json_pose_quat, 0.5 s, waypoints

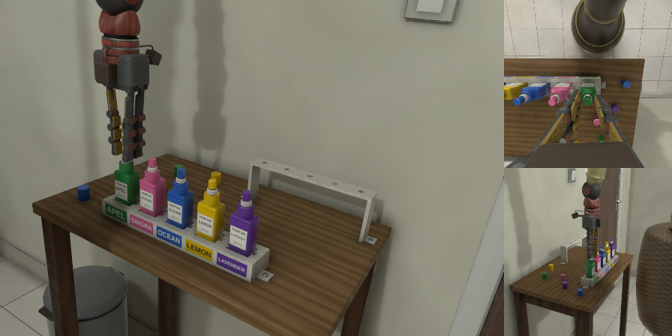R 452 30 152, 0 0 -100, -32 95 0, 27. Base. Camera 110 -671 433, 65 66 -38, 73 -68 9
{"arm": {"position": [0.452, 0.030, 0.152], "rotation": [0.001, -0.163, 0.987, -0.002], "gripper": 0.027}, "base": [0.000, 0.000, 0.000]}

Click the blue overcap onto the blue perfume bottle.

{"arm": {"position": [0.443, 0.054, 0.183], "rotation": [0.000, -0.213, 0.977, -0.001], "gripper": 0.039}}
